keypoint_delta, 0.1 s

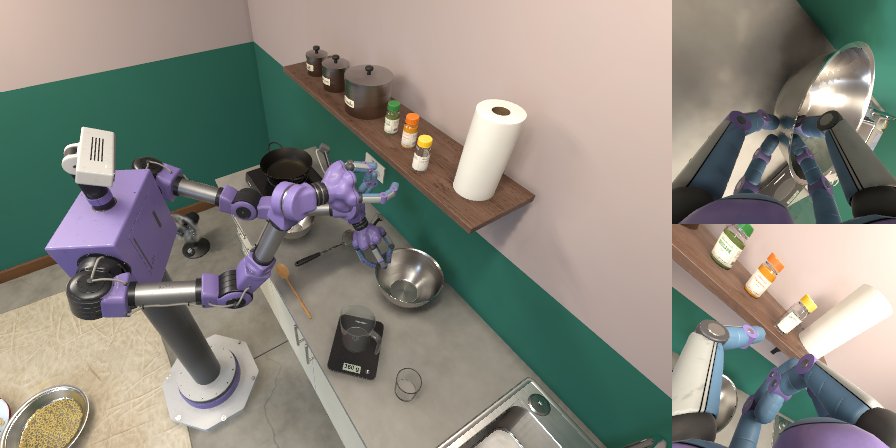R 126 621 773, 87 10 48, 48 -2 -88, 79, tips 0 -49 179, -26 0 110, 0 49 178, 15 0 140. L 188 1145 883, 49 81 -33, 87 -42 27, 25, tips 0 21 179, 23 0 179, 1 -23 179, -22 0 178. Camera 1248, 0 72 69, 100 0 0

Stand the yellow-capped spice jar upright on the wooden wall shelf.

R500500500t500500500i501500504m500500500r506500489 L502499498498502505507498504t500499499i500501500m498500500r500500500
